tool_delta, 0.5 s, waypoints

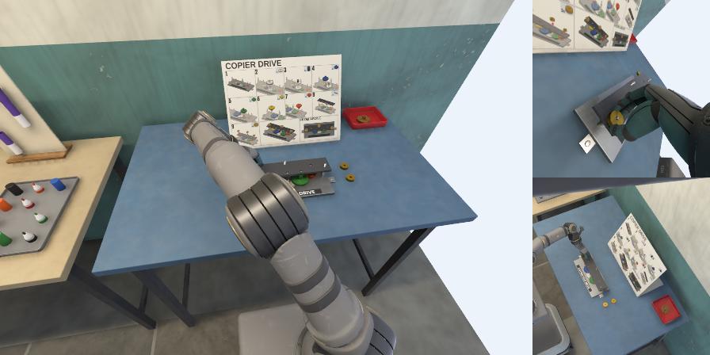R -54 500 495, 0 100 0, 93 0 37, 19, tips 8 24 104, 20 55 105, 5 55 105. Base. Head -9 47. Camera 573, 0 73 69, 100 0 0

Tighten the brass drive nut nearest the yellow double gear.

R499500499499500479485t508518494i499491497m500492497 B500500500
